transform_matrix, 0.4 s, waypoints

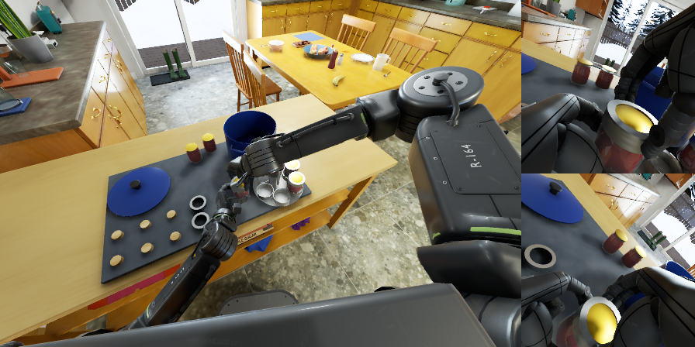R 458 14 129, -1 0 -100, 84 54 -1, 49, tips 11 8 104, 21 69 105, 6 69 105, -8 36 47, -18 35 43. L 455 19 82, 61 -65 -46, -73 -68 0, 48, tips 11 -8 104, 19 -68 105, 6 -68 105, -8 -37 47, -18 -35 43. Base. Camera 128 -10 583, 61 -7 -79, -12 -99 0
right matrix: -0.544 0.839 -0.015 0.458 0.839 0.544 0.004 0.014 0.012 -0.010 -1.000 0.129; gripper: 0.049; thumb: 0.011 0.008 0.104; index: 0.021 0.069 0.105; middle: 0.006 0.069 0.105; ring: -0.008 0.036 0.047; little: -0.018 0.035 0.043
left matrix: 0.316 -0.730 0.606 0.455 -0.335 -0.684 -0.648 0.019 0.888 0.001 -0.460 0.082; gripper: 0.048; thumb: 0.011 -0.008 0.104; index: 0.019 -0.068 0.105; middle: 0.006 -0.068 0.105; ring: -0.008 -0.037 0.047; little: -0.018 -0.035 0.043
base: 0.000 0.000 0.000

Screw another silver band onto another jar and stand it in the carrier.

right matrix: -0.262 0.965 0.003 0.458 0.965 0.262 0.014 0.015 0.012 0.007 -1.000 0.130; gripper: 0.034; thumb: 0.017 0.045 0.094; index: 0.018 0.049 0.101; middle: 0.005 0.051 0.100
left matrix: 0.368 -0.594 0.716 0.454 -0.273 -0.805 -0.527 0.020 0.889 -0.002 -0.458 0.083; gripper: 0.050; thumb: 0.011 -0.006 0.104; index: 0.020 -0.068 0.106; middle: 0.006 -0.069 0.105; ring: -0.008 -0.036 0.047
